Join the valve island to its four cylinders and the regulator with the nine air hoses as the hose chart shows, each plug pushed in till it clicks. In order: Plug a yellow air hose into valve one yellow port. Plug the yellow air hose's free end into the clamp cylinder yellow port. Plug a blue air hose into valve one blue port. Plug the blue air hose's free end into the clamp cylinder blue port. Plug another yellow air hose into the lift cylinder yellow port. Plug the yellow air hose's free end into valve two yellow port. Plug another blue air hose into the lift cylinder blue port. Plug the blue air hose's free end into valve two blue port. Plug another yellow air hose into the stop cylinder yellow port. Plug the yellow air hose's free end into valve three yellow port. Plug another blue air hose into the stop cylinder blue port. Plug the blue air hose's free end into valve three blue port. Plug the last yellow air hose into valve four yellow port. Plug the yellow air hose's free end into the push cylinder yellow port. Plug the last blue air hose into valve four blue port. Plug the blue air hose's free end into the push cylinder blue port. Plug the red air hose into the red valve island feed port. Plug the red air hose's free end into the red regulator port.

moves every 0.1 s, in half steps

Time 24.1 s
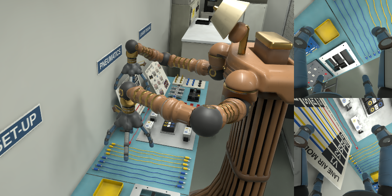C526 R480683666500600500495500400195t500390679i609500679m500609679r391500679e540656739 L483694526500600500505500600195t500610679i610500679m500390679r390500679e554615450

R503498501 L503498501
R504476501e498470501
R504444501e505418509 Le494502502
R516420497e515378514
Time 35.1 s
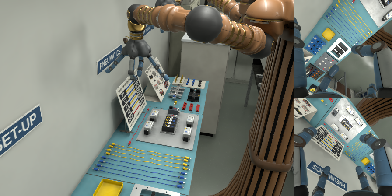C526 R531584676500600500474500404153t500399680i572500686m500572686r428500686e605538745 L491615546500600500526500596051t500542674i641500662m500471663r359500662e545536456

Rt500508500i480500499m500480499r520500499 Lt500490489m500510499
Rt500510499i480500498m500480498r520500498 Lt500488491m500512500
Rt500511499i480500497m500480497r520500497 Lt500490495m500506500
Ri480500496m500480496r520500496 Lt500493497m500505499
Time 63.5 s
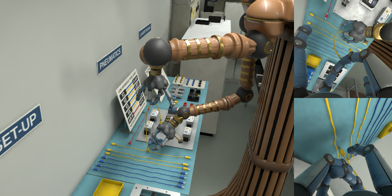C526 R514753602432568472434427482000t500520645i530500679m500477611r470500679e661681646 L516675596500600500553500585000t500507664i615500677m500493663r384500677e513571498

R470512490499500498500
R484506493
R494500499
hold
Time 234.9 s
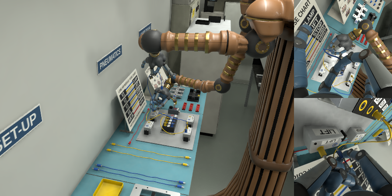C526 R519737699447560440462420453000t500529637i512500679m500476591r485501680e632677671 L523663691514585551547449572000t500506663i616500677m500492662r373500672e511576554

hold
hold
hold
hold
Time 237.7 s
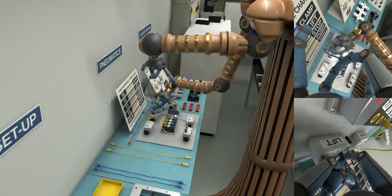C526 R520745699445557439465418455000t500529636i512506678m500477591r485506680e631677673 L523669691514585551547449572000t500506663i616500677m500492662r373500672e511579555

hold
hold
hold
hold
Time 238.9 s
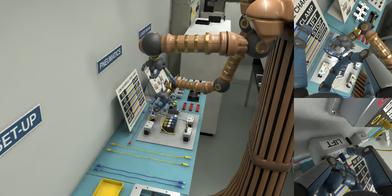C526 R520746699445557439465418455000t500529636i528502679m500476590r471502679e632677672 L523669691514585551547449572000t500506663i616500677m500492662r373500672e511579555

Rr499497499
Ri501499500
hold
hold
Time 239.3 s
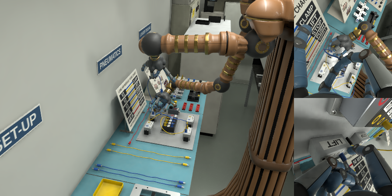C526 R520746699446557439465418455000t500529636i529500679m500477591r471500679e632677672 L523669691514585551547449572000t500506663i616500677m500492662r373500672e511579555

hold
hold
hold
hold
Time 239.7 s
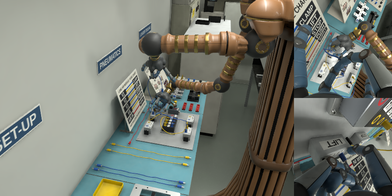C526 R520746699445557439465418455000t500529636i529500679m500476590r471500679e632677672 L523669691514585551547449572000t500506663i616500677m500492662r373500672e511579555

hold
hold
hold
R511484510
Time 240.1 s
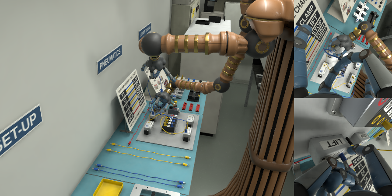C526 R520746699446557439465418455000t500529636i529500679m500477591r471500679e632677672 L523669691514585551547449572000t500506663i616500677m500492662r373500672e511579555

R519468519
R522450520
R517434513
R512422509 L502498496
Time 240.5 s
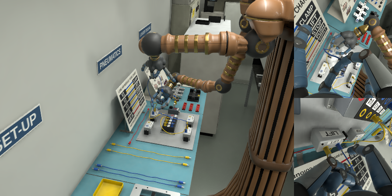C526 R524734704445558439464418454000t500529636i529500679m500476591r470500679e634678671 L523669691514585551547449572000t500506663i616500677m500492662r373500672e511579555

R509418506
R508416505
R506416506 L501502497
R506416506 L502504496
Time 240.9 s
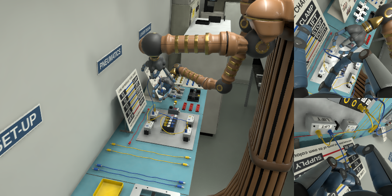C526 R526716705445558440464419454000t500529636i529500679m500477591r470500679e635678670 L523670691514585551547449572000t500506663i616500677m500492662r373500672e511579555

R508416505 L503506498
R511418503 L502506496e501504506
R516420499 L502506496e501504506
R530428488499498498500 L502506496e501506506
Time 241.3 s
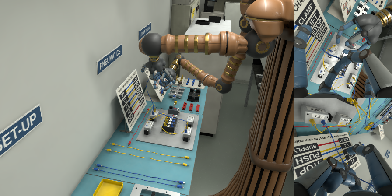C526 R529699706445558440464419454000t500529636i529500679m500476591r470500679e635678671 L523672691514585551547449572000t500506663i616500677m500492662r373500672e511580556

R545440474500500496500 L502508496
R553456467501500494500 L502506496
R553466467 L502504496
R544476473500498496500 L503504498
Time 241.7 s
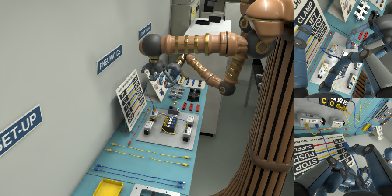C526 R539690700447561441461421453000t500529636i529500679m500477591r470500679e639680665 L523673691514585551547449572000t500506663i616500677m500492662r373500672e511580556

R533482477
R518492487
L501498497
R501498497
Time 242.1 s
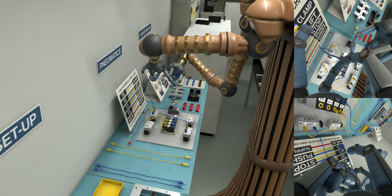C526 R542689698448561441460421453000t500529636i529500679m500476591r470500679e641680663 L523674691514585551547449572000t500506663i616500677m500492662r373500672e511581556

R502498496500500500500
R502498496
hold
hold
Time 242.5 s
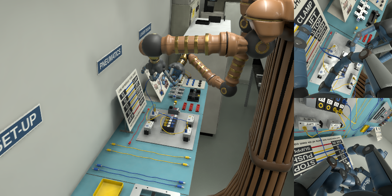C526 R542689698448561441460421453000t500529636i529500679m500476590r470500679e641680663 L523674691514585551547449572000t500506663i616500677m500492662r373500672e511581556

hold
hold
hold
hold
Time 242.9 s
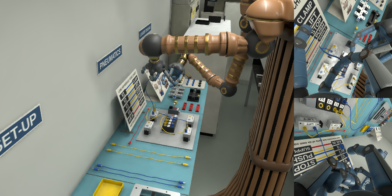C526 R542689698448561441460421454000t500529636i529500679m500477591r470500679e641680663 L523674691514585551547449572000t500506663i616500677m500492662r373500672e511581556

hold
hold
hold
R491508489501500494500
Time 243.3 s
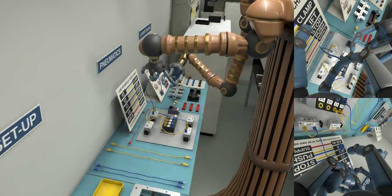C526 R542689698448562441460421453000t500529636i529500679m500476590r470500679e641680663 L523674691514585551547449572000t500506663i616500677m500492662r373500672e511581556

R481520481504500491500
R474524476503500489500
R473524475503500489500
R475522475504500491500
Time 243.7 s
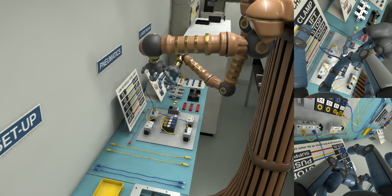C526 R536695694454567441454426452000t500529636i529500679m500477591r470500679e639680664 L523674691514585551547449572000t500506663i616500677m500492662r373500672e511581556

R480518475
R482512476
R484508477
R491504485
